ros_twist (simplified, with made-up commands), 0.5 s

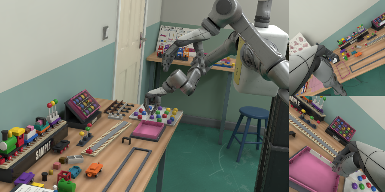R 515 -176 101, 7 -1 -100, 99 -10 7, 0, tips 17 43 134, 25 56 135, 8 55 135, -11 47 60. L 349 541 506, 0 0 -100, -100 0 0, 104, tips 9 10 133, 25 -112 135, 6 -113 135, -11 -113 131. Base. Camera 324 1904 802, 11 -95 -28, -99 -13 8

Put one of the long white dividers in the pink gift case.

right_twist: {linear: {x: -0.040, y: 0.062, z: -0.080}, angular: {x: 0.00, y: 0.00, z: 0.00}}
right_gripper: {position: 0.000}
right_thumb: {thumb_x: 0.000, thumb_y: 0.000, thumb_z: 0.000}
right_index: {index_x: 0.000, index_y: 0.000, index_z: 0.000}
right_middle: {middle_x: 0.000, middle_y: 0.000, middle_z: 0.000}
right_ring: {ring_x: 0.000, ring_y: 0.000, ring_z: 0.000}
left_twist: {linear: {x: 0.000, y: 0.001, z: 0.000}, angular: {x: 0.00, y: 0.00, z: 0.00}}
left_gripper: {position: 0.104}
left_thumb: {thumb_x: 0.000, thumb_y: 0.000, thumb_z: 0.000}
left_index: {index_x: 0.000, index_y: 0.000, index_z: 0.000}
left_middle: {middle_x: 0.000, middle_y: 0.000, middle_z: 0.000}
left_ring: {ring_x: 0.000, ring_y: 0.000, ring_z: 0.000}
cmd_vel: {linear: {x: 0.000, y: 0.000}, angular: {z: 0.000}}
